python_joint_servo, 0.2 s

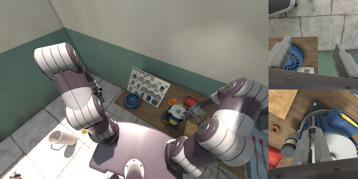R joints 25 18 41 107 0 13 -51, 336 -315 197, 0 0 -100, -46 89 -1, 12. L joints 42 6 25 122 0 26 -71, 269 378 297, 0 0 -100, 47 88 0, 80. Torso joints 849. Base. Camera 11 20 914, 55 16 -82, 27 -96 0
right.servo_j([0.428, 0.315, 0.717, 1.869, -0.008, 0.234, -0.898])
right.gripper.move(0.012)
left.servo_j([0.740, 0.104, 0.441, 2.134, 0.008, 0.458, -1.238])
left.gripper.move(0.080)
torso.move(0.849)
base.move(0.000, 0.000, 0.000)

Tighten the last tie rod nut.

right.servo_j([0.427, 0.314, 0.718, 1.869, -0.012, 0.234, -0.407])
right.gripper.move(0.000)
